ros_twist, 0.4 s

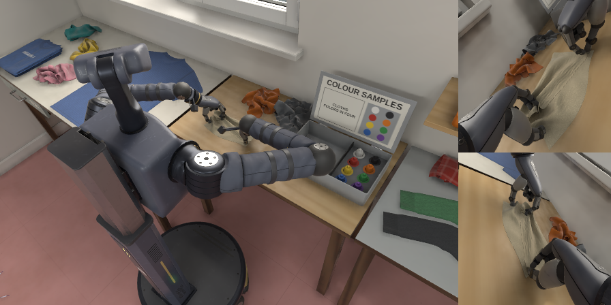R 459 -47 18, 1 1 -100, 75 66 1, 0, tips 15 41 123, 16 55 124, 7 45 63, -10 43 56, -22 42 51. L 499 156 16, 2 -1 -100, -84 53 -3, 42, tips 15 -20 124, 24 -78 125, 6 -76 125, -10 -40 61, -21 -40 56. Base. Camera -259 -649 1006, 47 47 -75, 61 -79 -11

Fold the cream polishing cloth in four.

right_twist: {linear: {x: 0.000, y: 0.000, z: 0.000}, angular: {x: 0.00, y: 0.00, z: 0.00}}
right_gripper: {position: 0.000}
right_thumb: {thumb_x: 0.000, thumb_y: 0.000, thumb_z: 0.000}
right_index: {index_x: 0.000, index_y: 0.000, index_z: 0.000}
right_middle: {middle_x: 0.000, middle_y: 0.000, middle_z: 0.000}
right_ring: {ring_x: 0.000, ring_y: 0.000, ring_z: 0.000}
right_little: {little_x: 0.000, little_y: 0.000, little_z: 0.000}
left_twist: {linear: {x: -0.002, y: 0.002, z: 0.008}, angular: {x: 0.00, y: 0.00, z: 0.00}}
left_gripper: {position: 0.040}
left_thumb: {thumb_x: 0.000, thumb_y: 0.003, thumb_z: 0.000}
left_index: {index_x: 0.000, index_y: 0.000, index_z: 0.000}
left_middle: {middle_x: 0.000, middle_y: 0.004, middle_z: 0.001}
left_ring: {ring_x: 0.000, ring_y: -0.002, ring_z: 0.007}
left_little: {little_x: -0.003, little_y: 0.002, little_z: 0.004}
cmd_vel: {linear: {x: 0.000, y: 0.000}, angular: {z: 0.000}}
